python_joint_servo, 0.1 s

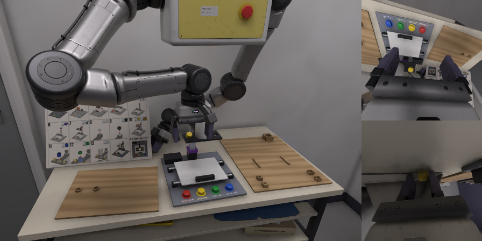R joints 17 -3 -78 57 59 -42 -69, 218 179 24, -26 57 -78, -92 -40 0, 32. L joints -51 34 -76 135 -43 -90 73, -142 100 270, 1 0 -100, 3 100 0, 94. Torso joints 580. Base. Camera -713 288 584, 88 -24 -41, -25 -97 1
right.servo_j([0.303, -0.059, -1.369, 0.989, 1.024, -0.736, -1.204])
right.gripper.move(0.032)
left.servo_j([-0.889, 0.596, -1.330, 2.361, -0.745, -1.568, 1.277])
left.gripper.move(0.094)
torso.move(0.580)
base.move(0.000, 0.000, 0.000)

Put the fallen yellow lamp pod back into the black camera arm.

right.servo_j([0.305, -0.052, -1.369, 1.003, 1.021, -0.742, -1.196])
right.gripper.move(0.029)
